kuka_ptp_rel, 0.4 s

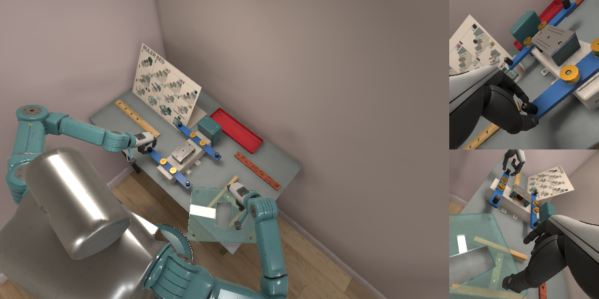R joints 18 65 -9 127 84 -72 -19, 384 -268 172, 0 0 -100, 54 84 0, 48, tips 15 3 125, 15 90 126, 6 43 74. L joints 68 57 -88 133 29 -71 72, 414 176 97, 0 0 -100, -98 22 0, 16, tips 14 -24 124, 15 -67 125, 7 -44 65. Torso joints 319. Base. Camera 109 -297 1120, 42 16 -90, 48 -87 7

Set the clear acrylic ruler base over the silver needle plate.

R: PTP_REL {A1 1.17, A2 -0.66, A3 -1.20, A4 -1.70, A5 2.60, A6 -1.18, A7 -5.82}
R: GRIP(47.9)
L: PTP_REL {A1 1.18, A2 0.31, A3 0.93, A4 1.08, A5 1.94, A6 -1.16, A7 -0.44}
L: GRIP(18.4)
L: SET_thumb({thumb_x 0.9, thumb_y -0.1, thumb_z 1.0})
L: SET_middle({middle_x -0.9, middle_y 0.4, middle_z 6.3})
